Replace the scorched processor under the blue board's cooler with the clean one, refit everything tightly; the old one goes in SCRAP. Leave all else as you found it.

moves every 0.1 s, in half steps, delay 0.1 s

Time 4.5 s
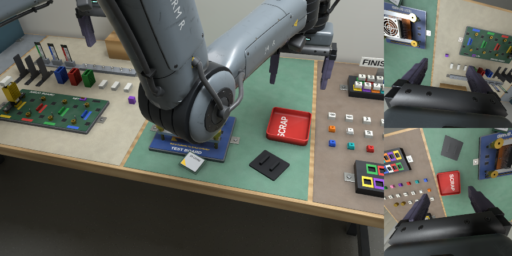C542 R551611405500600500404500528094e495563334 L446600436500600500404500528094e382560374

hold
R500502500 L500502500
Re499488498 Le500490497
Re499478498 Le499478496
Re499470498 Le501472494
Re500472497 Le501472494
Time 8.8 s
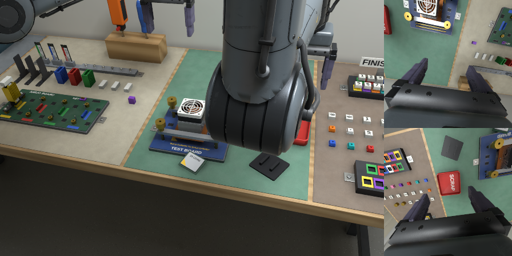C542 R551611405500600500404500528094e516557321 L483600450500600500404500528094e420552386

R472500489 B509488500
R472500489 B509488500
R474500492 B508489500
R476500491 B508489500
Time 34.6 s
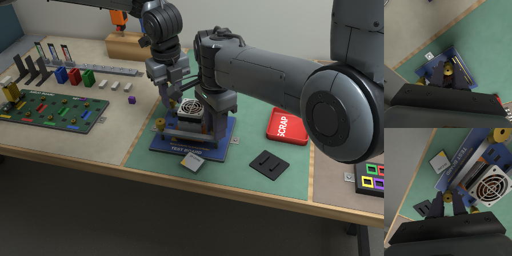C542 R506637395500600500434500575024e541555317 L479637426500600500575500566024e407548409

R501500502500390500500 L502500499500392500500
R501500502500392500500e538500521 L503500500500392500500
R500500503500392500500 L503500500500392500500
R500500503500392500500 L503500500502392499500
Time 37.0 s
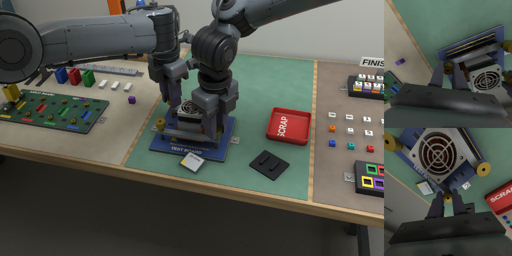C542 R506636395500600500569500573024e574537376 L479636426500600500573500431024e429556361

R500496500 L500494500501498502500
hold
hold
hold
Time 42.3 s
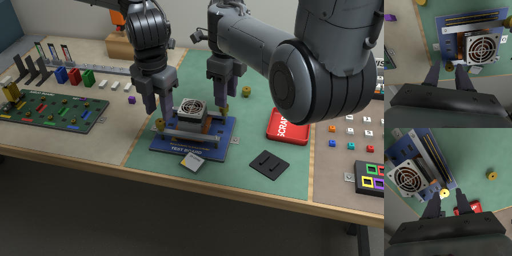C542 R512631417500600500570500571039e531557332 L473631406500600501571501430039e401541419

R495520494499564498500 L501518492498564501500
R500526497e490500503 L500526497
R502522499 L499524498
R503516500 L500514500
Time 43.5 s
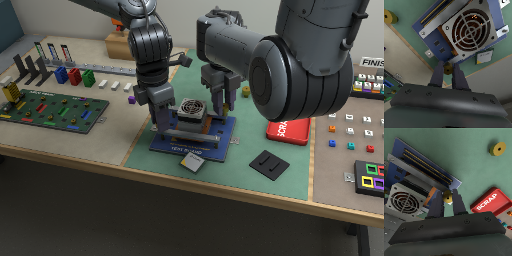C542 R512637416500600500588500548024e527557333 L473637405500600500548501413024e404540421

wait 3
Le494504492
Le489510481
Le485514474
R500500500500486500500 L500500500500486500500e485518469
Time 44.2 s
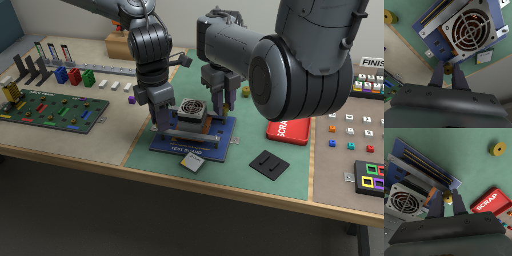C542 R512637416500600500587500548024e527557333 L473637405500600500548500412024e402542417

R500500500500444500500 L500500500500444500500
R500500500500406500500 L500500500502406499500
R500500500500392500500 L500500500502392499500
R500500500500390500500 L500500500500390500500
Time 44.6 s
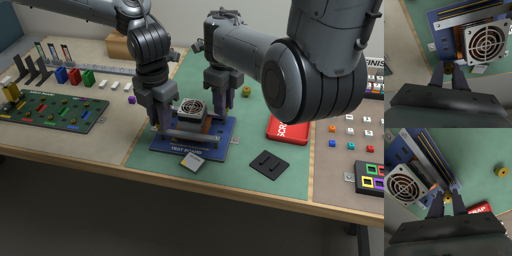C542 R512637416500600500546500589024e532557332 L473637405500600500589500455024e398547407

R500500500500390500500 L500500500502390499500e485526429
R500500500500388500500 L500500500502390499500
R500500500500388500500 L500500500500390500500
R500500500500390500500e533498518 L500500500499392498500
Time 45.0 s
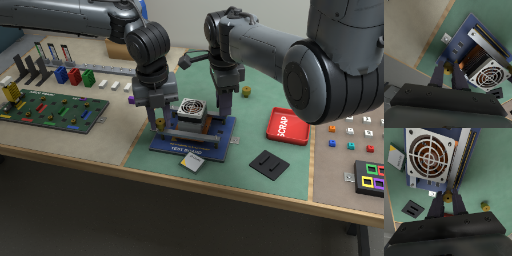C542 R512637416500600500464500593024e538558333 L473637405499600500593500537024e396552391

R500500500500390500500 L501500502500392497500
R500500500500388500500 L501500502502390499500
R500500500500390500500 L501500502500390500500
R498500501500390500500 L501500502502392499500
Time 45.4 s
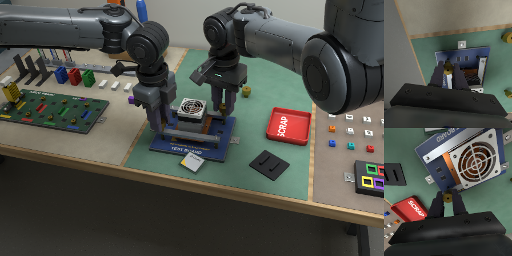C542 R512637416500600500407500536024e545557339 L473637405500600500535500594024e396555376

R498500501500390500500e537494543 L501500502502392499500
R498500501500392500500 L501500502502392499500
R498500501500392500500 L501500502502392499500
R498500501500390500500 L501500502502392499500
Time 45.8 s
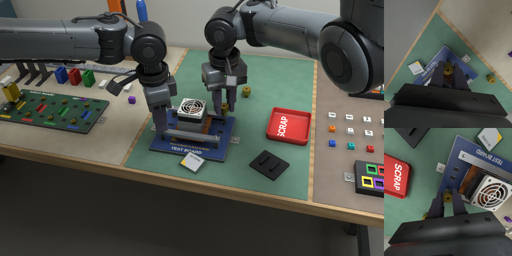C542 R512637416500600500411500454024e553555348 L473637405499600500454500589024e397555366

R498500501500390500500 L501500502502392499500
R498500501500392500500 L501500502502392499500
R498500501500392500500 L501500502502390499500
R498500501500392500500 L501500502502390499500
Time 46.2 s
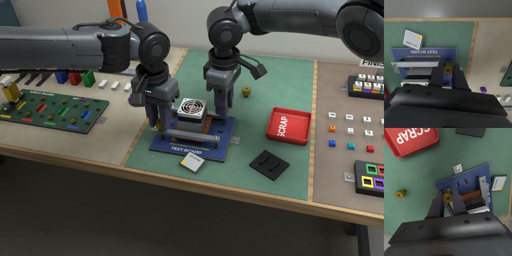C542 R512637416500600500475500403024e562550360 L473637405500600500403500525024e400555358

R498500501500390500500 L501500502502392499500
R498500501500390500500 L501500502502392499500
R498500501500392500500 L501500502502392499500e531498475
R498500501500392500500 L501500502502392499500
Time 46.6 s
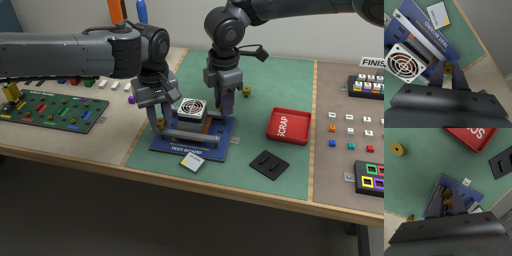C542 R512637416500600500555500416024e568544370 L473637405500600500416500445024e407555353

R497500500500390500500 L500500503502390499500
R497500500500390500500 L500500503502392499500
R499500498500392500500 L500500503502392499500e561492465
R499500498500392500500 L500500503502392499500
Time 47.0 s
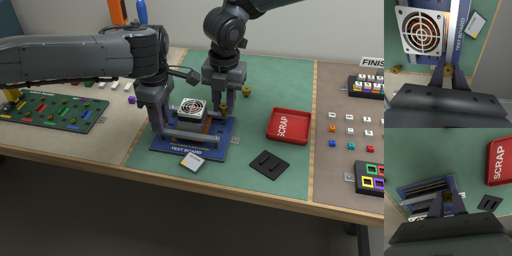C542 R512637417500600500599500485024e570537380 L473637405499600500485500401024e418554346

R499500498500390500500 L500500500502392499500e556486468
R500500500500390500500 L500500500502390499500e527492483
R500500500500390500500 L500500500502390499500e510496493
R500500500500404500512 L500500500502404499512e502498496
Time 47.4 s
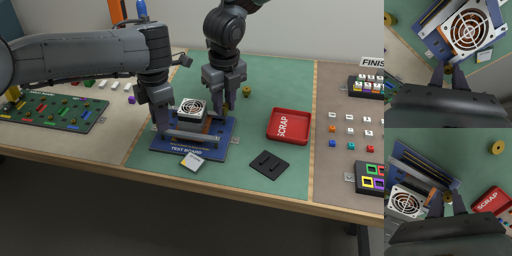C542 R512637416500600500577500563024e571530389 L473637405500600500563500423024e426552342

R500500500500446500500 L500500500502446499500
hold
L500500500
hold
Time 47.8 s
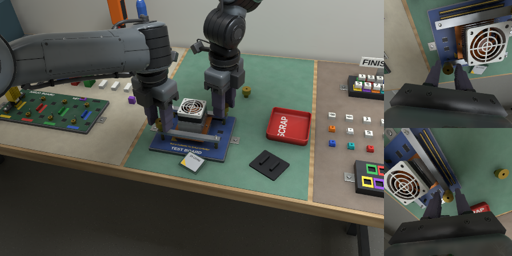C542 R512637416500600500560500580036e571528391 L473637405500600500580500440036e427552341

hold
hold
R500500500500544500500 L500500500500544500500e464510519
R500500500500588500500 L500500500501588502500
R497502500500604500500 L496502501501604502500
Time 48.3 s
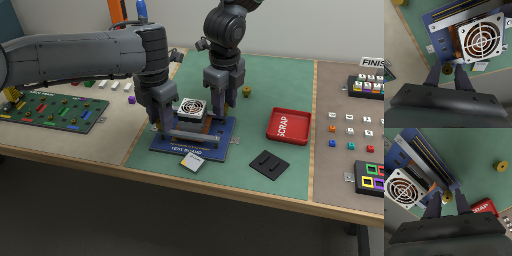C542 R512637416500600500583500556036e571531388 L473637405500600501556501417036e420554345

R500500500500606500500 L500500500500606500500
R500500500500606500500 L501500502500606500500
R500500500500604500500 L500500500498604501500
R500500500500604500500 L500500500497604500500e457500527
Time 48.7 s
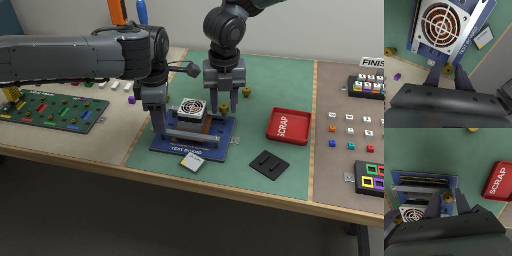C542 R512637417500600500598500479036e570537379 L473637405499600501479501402036e408555352

R500500500500604500500 L501500502499604498500
R498502501500604500500 L500500500500602500500
R500502500500604500500 L502500499500602500500
R500500500500604500500 L500500500499604498500
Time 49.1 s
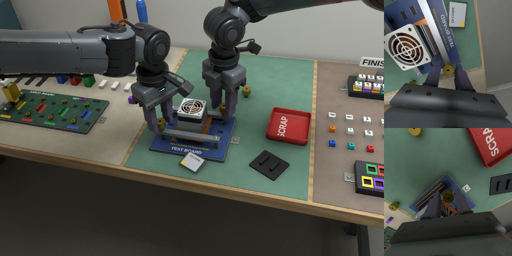C542 R512637417500600500553500415036e568544370 L473637405500600501415500447036e400555358

R500500500500604500500 L500500500497604500500
R500500500500604500500 L500500500500602500500
R500500500499604498500 L500500500500604500500
R497500500500604500500 L500500500498604501500
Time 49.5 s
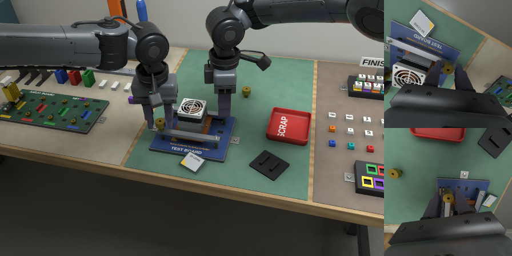C542 R512637417500600499476499403036e562549361 L473637405500600501403500524036e397555364

R498500501502604499500 L500500500500602500500
R503500500502604499500 L502500499500604500500
R497500500500604500500 L500500500498604501500e497500550
R500500500500604500500 L501500502498602501500
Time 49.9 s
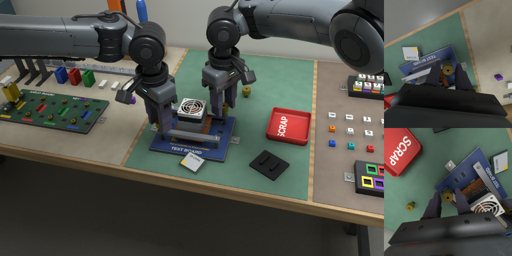C542 R512637416500600500414500449036e554554350 L473637405500600501450499587036e395555374

R501500502500604500500 L500500500498602501500
R500500500500604500500 L499500498498604501500
R500500500502604499500 L500500500499604498500
R498498501502604499500 L501500502500604500500
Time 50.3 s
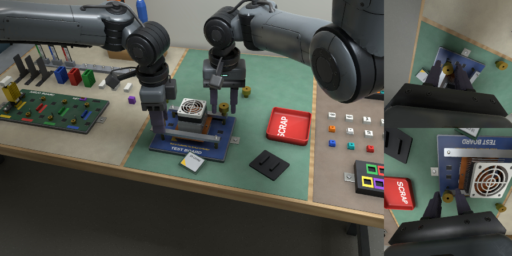C542 R512637417500600500404500527036e546557340 L473637405500600501527499596036e395553388

R500500500500602500500 L500500500498604501500
R500500500502602499500 L500500500498604501500
R500500500500602497500 L500500500500602500500
R500500500500604500500 L502500499500602500500
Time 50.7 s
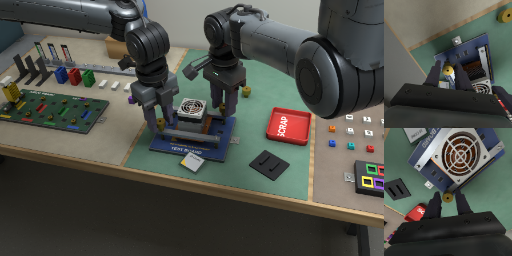C542 R512637416500600499452501588036e540558334 L473637405500600501588500548036e397549403

R500500503500604500500 L500500500498604501500
R500500500502604499500 L500500500498604501500
R501500502502604499500e484500495 L501500502500604500500
R500500500500604500500 L502500499500604500500
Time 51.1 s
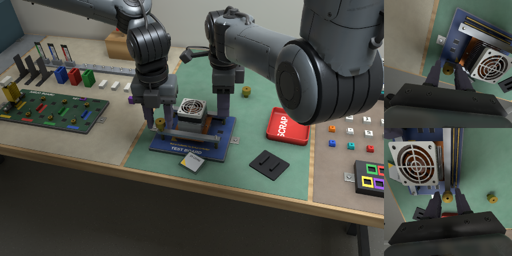C542 R512637416500600500530500595036e534558332 L473637405500600501595500470036e401543415

R501500502499604498500 L500500500500604500500
R498500501499604498500 L500500500498604501500
R500500500502596499500 L500500500498596501500
R502500499502558499500 L503498500500560500500
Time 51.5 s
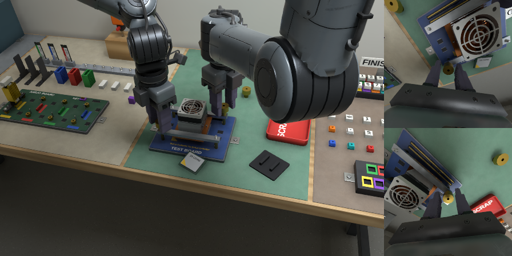C542 R512637417500600500588500547036e526557333 L473637405500600500547501412036e406537425

R499500498499518498500
R500500500499502498500 L500500500
R501500502500500500465 L500500500500500500465
hold
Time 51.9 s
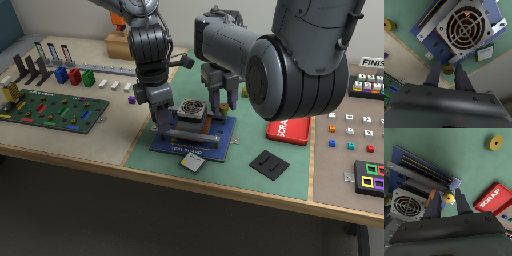C542 R512637417500600500592500539036e526557334 L473637405500600501539501408036e407536426

L500500500
hold
hold
hold
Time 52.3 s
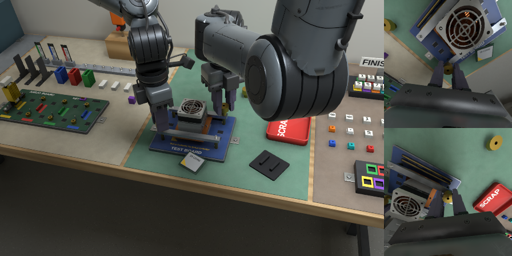C542 R512637417500600500592500539024e526557334 L473637405500600501539501408024e407536426

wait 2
R500500500500454500500 L500500500500456500500
R500500500500410500500 L500500500500410500500
R500500500500396500500 L500500500499396498500
R500500500500394500500 L500500500499396498500
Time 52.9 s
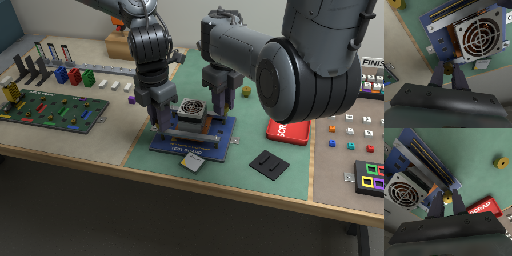C542 R512637417500600500560500580024e531557333 L473637405500600500580500440024e403540420

R500500500500394500500e538500501 L500500500500394500500
R501500502500394500500 L500500500500394500500
R501500502500394500500 L500500500502396499500
R501500502500394500500 L500500500502396499500
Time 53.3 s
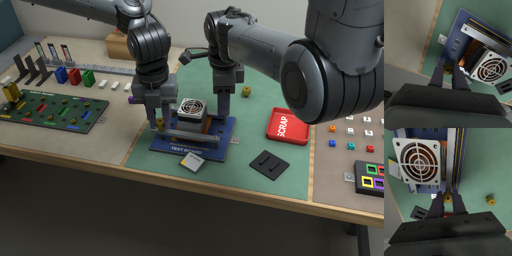C542 R512637416500600500484500599024e538557333 L473637405500600500599500516024e399546409

R501500502500394500500 L500500500500396500500
R501500502500394500500 L501500502500396500500
R500500503500394500500 L501500502502396499500
R500500503500396500500e531496532 L501500502502396499500
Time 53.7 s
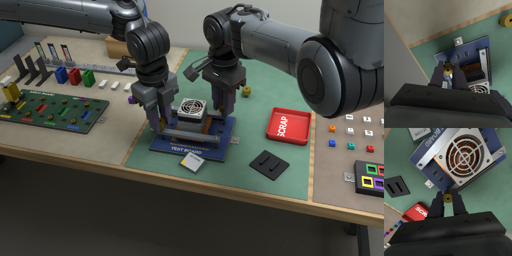C542 R512637416500600500418500557024e543557337 L473637405500600500557500582024e396551395

R500500503500394500500 L501500502502394499500
R500500503500394500500 L501500502502396499500
R498500504500394500500 L501500502502396499500
R498500504500394500500 L501500502502396499500
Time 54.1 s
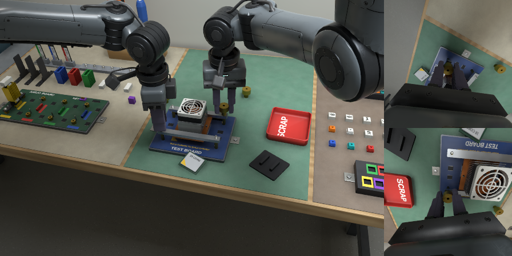C542 R512637416500600500402500481024e550556345 L473637405500600500481500598024e396554380

R498500504500394500500 L501500502502396499500
R498500504501394502500e544480557 L501500502502396499500
R498500504501394502500 L501500502502396499500
R498500504500394500500 L501500502502396499500
